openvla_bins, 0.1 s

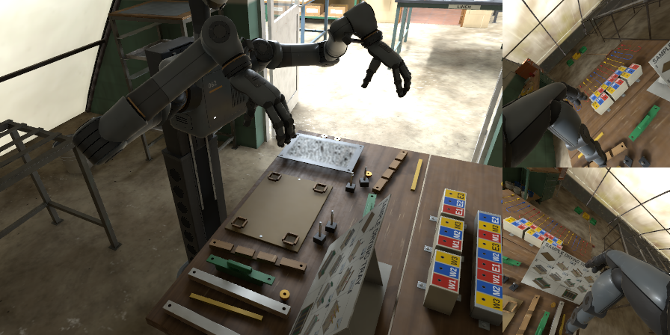R 37 -88 826, 6 82 57, 78 31 -54, 96, tips 17 -13 122, 29 106 123, 6 107 125, -18 107 121. L 406 -244 1127, 6 82 57, -78 -31 54, 96, tips 17 13 122, 29 -106 123, 6 -107 125, -18 -107 121. Base. Camera 893, -6 -82 -57

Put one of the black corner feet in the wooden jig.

128 128 128 128 128 128 255 128 128 128 128 128 128 128 128 128 128 128 128 129 134 135 128 124 126 233 128 124 129 128 132 128 128 132 128 128 132 128 128 128 128
